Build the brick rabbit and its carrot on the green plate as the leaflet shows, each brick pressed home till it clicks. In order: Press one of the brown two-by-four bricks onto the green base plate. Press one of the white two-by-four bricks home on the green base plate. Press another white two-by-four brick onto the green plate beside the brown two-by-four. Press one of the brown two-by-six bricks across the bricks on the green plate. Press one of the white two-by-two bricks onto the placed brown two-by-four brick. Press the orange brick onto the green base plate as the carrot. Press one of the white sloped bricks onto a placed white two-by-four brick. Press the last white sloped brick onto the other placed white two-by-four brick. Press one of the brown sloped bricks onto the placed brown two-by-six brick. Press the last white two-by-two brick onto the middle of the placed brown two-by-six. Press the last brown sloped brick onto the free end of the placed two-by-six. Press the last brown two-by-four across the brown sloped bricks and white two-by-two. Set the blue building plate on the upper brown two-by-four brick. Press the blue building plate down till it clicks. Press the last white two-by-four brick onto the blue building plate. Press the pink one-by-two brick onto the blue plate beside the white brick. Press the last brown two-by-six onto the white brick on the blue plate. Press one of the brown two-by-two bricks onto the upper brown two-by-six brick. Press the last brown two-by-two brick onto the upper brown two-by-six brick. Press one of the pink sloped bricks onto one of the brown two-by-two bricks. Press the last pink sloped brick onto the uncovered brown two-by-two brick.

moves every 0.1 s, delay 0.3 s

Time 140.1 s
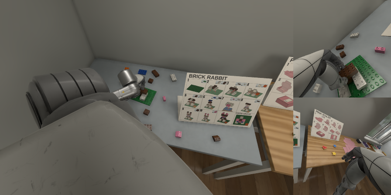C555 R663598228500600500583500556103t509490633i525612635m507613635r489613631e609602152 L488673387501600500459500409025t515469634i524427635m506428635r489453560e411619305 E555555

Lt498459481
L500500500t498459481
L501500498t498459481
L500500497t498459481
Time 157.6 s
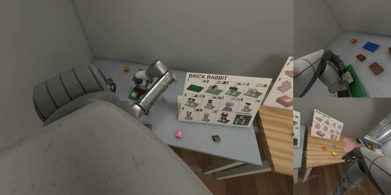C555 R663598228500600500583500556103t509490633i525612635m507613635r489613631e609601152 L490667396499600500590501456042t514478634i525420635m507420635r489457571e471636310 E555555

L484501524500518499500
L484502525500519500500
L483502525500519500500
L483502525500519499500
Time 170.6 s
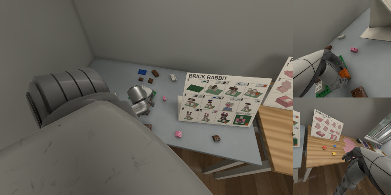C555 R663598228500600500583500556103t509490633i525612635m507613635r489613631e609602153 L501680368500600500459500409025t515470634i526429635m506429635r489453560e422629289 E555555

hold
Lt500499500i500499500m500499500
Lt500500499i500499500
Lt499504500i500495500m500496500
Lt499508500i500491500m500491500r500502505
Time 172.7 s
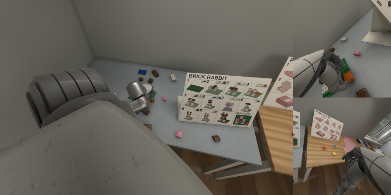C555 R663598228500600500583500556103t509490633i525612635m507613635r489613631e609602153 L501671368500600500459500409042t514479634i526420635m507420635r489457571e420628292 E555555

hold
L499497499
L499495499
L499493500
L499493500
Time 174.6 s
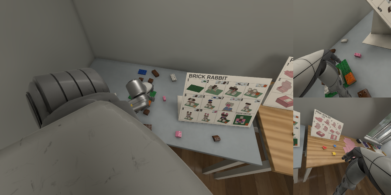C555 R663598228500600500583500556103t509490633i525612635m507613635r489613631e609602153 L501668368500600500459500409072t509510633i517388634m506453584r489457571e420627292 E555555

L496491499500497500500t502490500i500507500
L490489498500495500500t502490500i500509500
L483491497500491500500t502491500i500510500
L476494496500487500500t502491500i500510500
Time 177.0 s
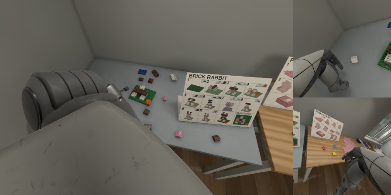C555 R664598228500600500583500556103t509490633i525612635m507613635r489613631e610601153 L440668359500600500573500432026t514479634i516420636m507453580r489457572e415624264 E555555

L467502495500481501500e503502500
L468502495500481500500e507504500
L468503495500481500500e500500503
L468503496500482501500e491495507
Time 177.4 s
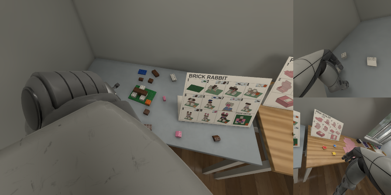C555 R664598228500600500583500556103t509490633i525612635m507613635r489613631e610601153 L427669357500600500589500454026t514479634i516420636m507453580r489457572e413623264 E555555

L471504496500484501500e492496507
L476506497500486501500e499500504
L484508497500491500500
L491507499500495500500
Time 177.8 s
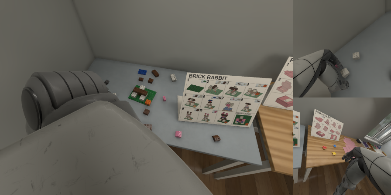C555 R664598228500600500583500556103t509490633i525612635m507613635r489613631e609602153 L415670356500600500597500476026t514479634i516420636m507453580r489457572e412623265 E555555

L496505499
hold
hold
hold
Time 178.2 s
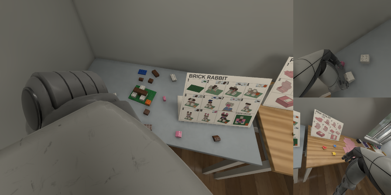C555 R664598228500600500583500556103t509490633i525612635m507613635r489613631e610602153 L408673355500600500600500490026t514479634i516420636m507453580r489457572e413623266 E555555

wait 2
L500503500
L500507500
L499511499
L499512499
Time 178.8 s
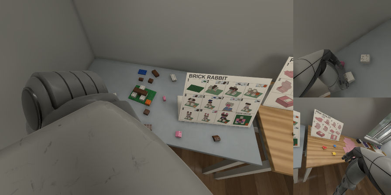C555 R664598228500600500583500556103t509490633i525612635m507613635r489613631e610602153 L408674355500600500600500490026t514479634i516420636m507453580r489457572e413623266 E555555

L499512499
L500510500
L499507500
L499505500
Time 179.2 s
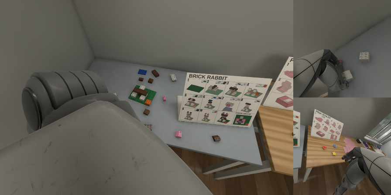C555 R664598228500600500583500556103t509490633i525612635m507613635r489613631e610602153 L408679355500600500600500490026t514479634i516420636m507453580r489457572e414624266 E555555

hold
hold
hold
Lt501496500i500504500
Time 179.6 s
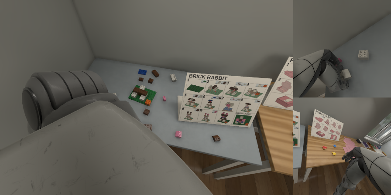C555 R664598228500600500583500556103t509490633i525612635m507613635r489613631e610602153 L408681355500600500600500490026t514479634i516420636m507453580r489457572e415624266 E555555

Lt501494500i500505500
L499501500i500506500
Lt501496500i500506500
Lt501496500i500506500
Lt500499500i500501500
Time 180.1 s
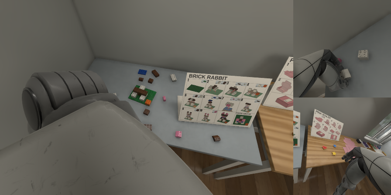C555 R664598228500600500583500556103t509490633i525612635m507613635r489613631e610602153 L408681355500600500600500490018t515474634i517425636m507453580r489457572e415624266 E555555

Lt500492498i501510497m500500499r500500499
Lt501482495i502519494m500500496r500500497
Lt502475492i504525491
Lt502475492m500500497r500500497
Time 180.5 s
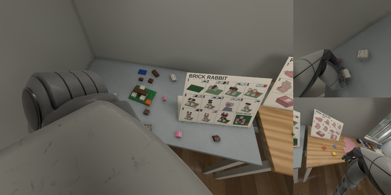C555 R664598228500600500583500556103t509490633i525612635m507613635r489613631e610602153 L408681355500600500600500490015t515472634i517428636m507453580r489457571e415624266 E555555

Lt502475492i504525491m500500497r500500497
Lt502475492m500500497r500500497
L500500499t502476492m500500497r500500497
Lt502475492m500500497r500499497
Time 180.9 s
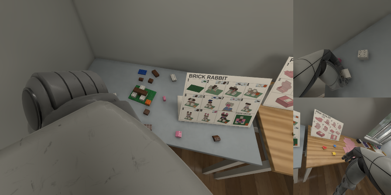C555 R664598228500600500583500556103t509490633i525612635m507613635r489613631e610602153 L408681355500600500600500490013t515471634i518429635m507453575r489456567e415624266 E555555

Lt502475492m500500497r500499497
Lt502476492m500500497r500499497
L499498500t502475492m500500497
L499495500t502475492m500499497r500499498
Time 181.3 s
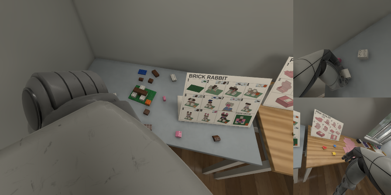C555 R664598228500600500583500556103t509490633i525612635m507613635r489613631e610602153 L408681355500600500600500490013t515471634i517429635m507452571r489456563e415624266 E555555

L500491500499501500500t502475492
L501487501499503500500t502475492r500498499
L503486502500506500500t502475492e490494500
L506488502500510500500t502475492
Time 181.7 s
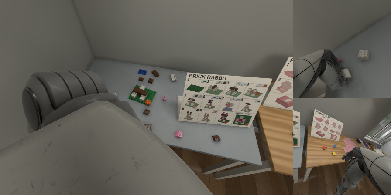C555 R664598228500600500583500556103t509490633i525612635m507613635r489613631e610602153 L408680355500600500599500490014t515471634i517429635m507452568r489454560e415624266 E555555

L509492503500515500500t502475492
L512495504500518500500t502475492
L513497505500519500500t502475492
L514498505500520499500t502475492
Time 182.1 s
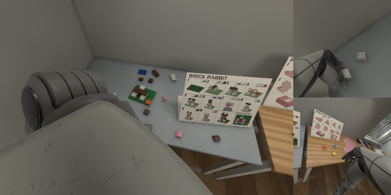C555 R664598228500600500583500556103t509490633i525612635m507613635r489613631e610601153 L411675356500600500597500476014t515471634i517429635m507451568r489453560e410621265 E555555

L513498505500520499500t502475492e484486497
L513498505501520499500t502475492e483485498
L512498504500520499500t502475492e483485499
L513499504500520499500t502475492e485486500
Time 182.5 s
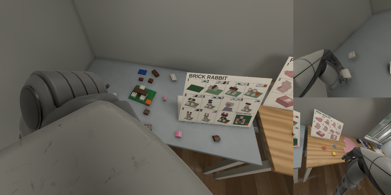C555 R664598228500600500583500556103t509490633i525612635m507613635r489613631e610602153 L416674358499600499587500450014t515471634i517429635m507451568r489453560e405617264 E555555

L513498505500520499500t502475492e485486502
L513498505501520499500t502475492e485485503
L512498505501519499500t503475492e485485504
L512498505500519500500t503475492
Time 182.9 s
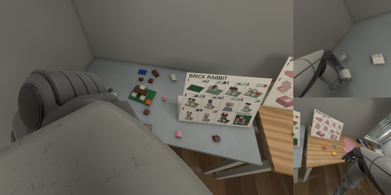C555 R664598228500600500583500556103t509490633i525612635m507613635r489613631e610602153 L422673360499600499572500431014t515471634i517429635m507451568r489453560e400613264 E555555

L513498505500520499500t503475492
L513497505500520499500t503475492
L513498504500520499500t503475492
L513498505500520499500t503475492
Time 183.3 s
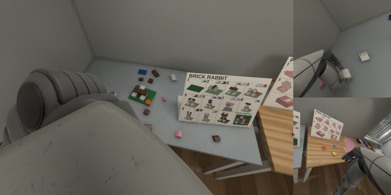C555 R664598228500600500583500556103t509490633i525612635m507613635r489613631e610602153 L427673362499600500550500414014t515471634i517429635m507451568r489453560e394607266 E555555

L512497505500520499500t503475492e485481515
L512498505500519499500t503475492e485480516
L513498505500519499500t503475492e487481518
L513498505500520499500t503475492e488481519
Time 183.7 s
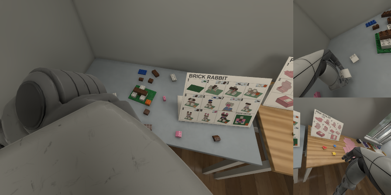C555 R664598228500600500583500556103t509490633i525612635m507613635r489613631e610602153 L433672364499600500524500403014t515471634i517429635m507451568r489453560e389601270 E555555

L512498504500520500500t503475492e488481520
L512497505501520500500t503475492e489480522
L513497505500519499500t503475492
L513497505500519499500t503475492
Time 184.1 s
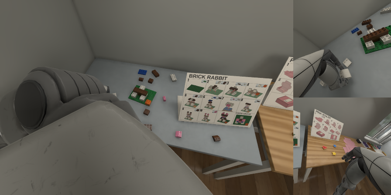C555 R664598228500600500583500556103t509490633i525612635m507613635r489613631e610602153 L438672366499600500496500400014t515471634i517429635m507451568r489453560e383593277 E555555

L513498505500520499500t503475492
L512498505500520499500t503475492
L512498505500520500500t503475492
L513497505500520500500t503475492
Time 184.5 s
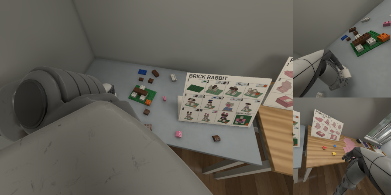C555 R664598228500600500583500556103t509490633i525612635m507613635r489613631e610602153 L445670369499600500465500406014t515471634i517429635m507451568r489453560e379583289 E555555

L513497504500520499500t503475492
L513497505500519499500t503475492
L513497504499519500500t503475492
L513497505499519500500t503475492
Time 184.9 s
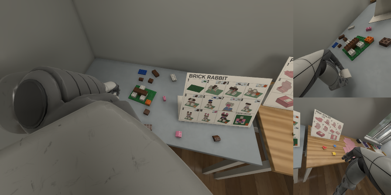C555 R664598228500600500583500556103t509490633i525612635m507613635r489613631e610602153 L450670371499600501440500420014t515471634i517429635m507451568r489453560e378574302 E555555

L513497505500520499500t503475492
L513498505500520499500t503475492
L513497505500520500500t503475492
L513497504500520500500t503475492
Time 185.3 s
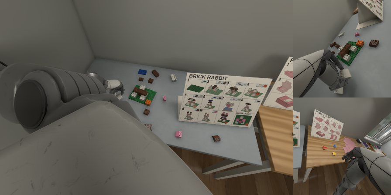C555 R664598228500600500583500556103t509490633i525612635m507613635r489613631e610602153 L456669373500600500421500439014t515471634i517429635m507451568r489453560e381565317 E555555

L514497504500519500500t503475492
L513497504499519500500t503475492
L513497505499520500500t503475492
L513497505500520500500t503475492
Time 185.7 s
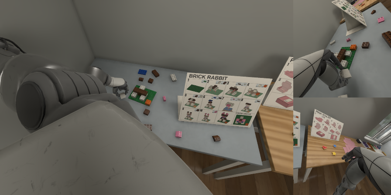C555 R664598228500600500583500556103t509490633i525612635m507613635r489613631e610602153 L461669375500600501408500461014t515471634i517429635m507451568r489453560e386559328 E555555

L514497504500520500500t503475492
L513497504499520500500t503475492
L513497505499520500500t503475492
L513496505500519499500t503475492
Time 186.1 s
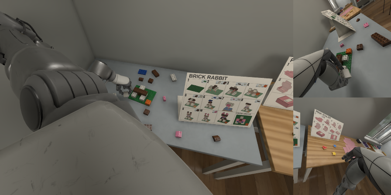C555 R664598228500600500583500556103t509490633i525612635m507613635r489613631e610602152 L467668377500600501400500491014t515471634i517429635m507451568r489453560e398550345 E555555

L513496504500519499500t503475492
L513497504500519500500t503475492
L512500503499518501500t503475492
L510504502499515501500t503475492
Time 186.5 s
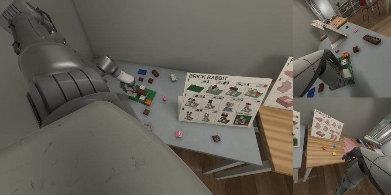C555 R663598228500600500583500556103t509490633i525612635m507613635r489613631e609601152 L472667379501600501401501515014t515471634i517429635m507451568r489453560e406548353 E555555

L507508501499510500500t503475492
L504511501500505500500t503475492
L501511499500502500500
L501508499
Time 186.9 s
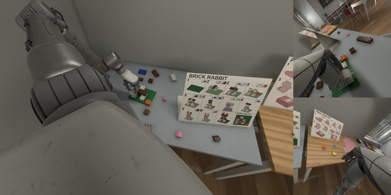C555 R663598228500600500583500556103t509490633i525612635m507613635r489613631e609601152 L477669381500600500408500539014t515471634i517429635m507451568r489453560e414551359 E555555

L500504499
hold
hold
hold
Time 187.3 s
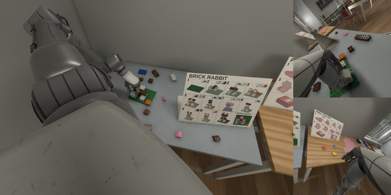C555 R663598228500600500583500556103t509490633i525612635m507613635r489613631e610602152 L477673381500600500409500541014t515471634i517429635m507451568r489453560e416556359 E555555

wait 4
L500499498
hold
hold
hold
L500499500
L501500502
L501501503
L501501503500499500500
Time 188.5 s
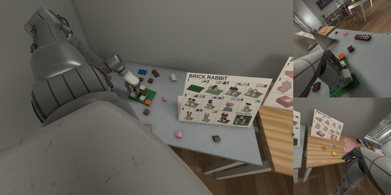C555 R663598228500600500583500556103t509490633i525612635m507613635r489613631e610602152 L477673381500600500409500541014t515471634i517429635m507451568r489453560e416556359 E555555

L501501502
L501501500
L501500499
L501500498
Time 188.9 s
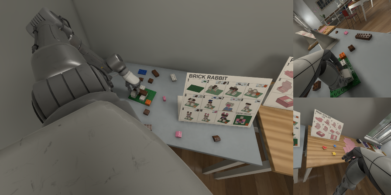C555 R663598228500600500583500556103t509490633i525612635m507613635r489613631e609602152 L478674383500600500408500540014t515471634i517429635m507451568r489453560e416557360 E555555

hold
L499500497
L498500498
L497500500
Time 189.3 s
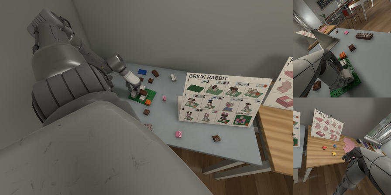C555 R663598228500600500583500556103t509490633i525612635m507613635r489613631e610602152 L478674383500600500408500540014t515471634i517429635m507451568r489453560e417557360 E555555

hold
L500501500
L501503499
L500506499
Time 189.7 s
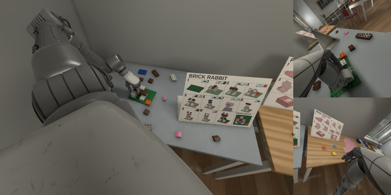C555 R663598228500600500583500556103t509490633i525612635m507613635r489613631e609602152 L478674383500600500408500540014t515471634i517429635m507451568r489453560e416557360 E555555

L500508498
L500509498
L500507499t504475492i503524492
L499507499t502475492i503524491
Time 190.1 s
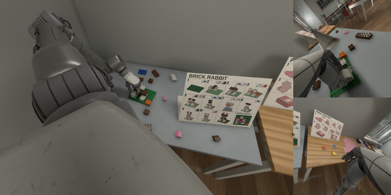C555 R663598228500600500583500556103t509490633i525612635m507613635r489613631e610602153 L478675383500600500408500540014t515471634i517430635m507451568r489453560e417559360 E555555

L499506499t502475492
L499504499t502475492
L499503499t502475492
L499502500t502474492
Lt502474492
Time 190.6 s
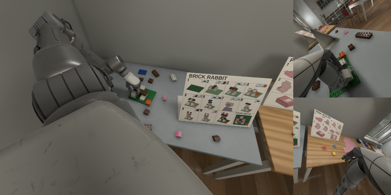C555 R664598228500600500583500556103t509490633i525612635m507613635r489613631e610602153 L478675384500600500408500540014t515472634i516430635m507452567r489453560e417559361 E555555

Lt502474492
L499502499t502474492
Lt502474492
Lt502480495i503518495
L499501500t501493499i501506499
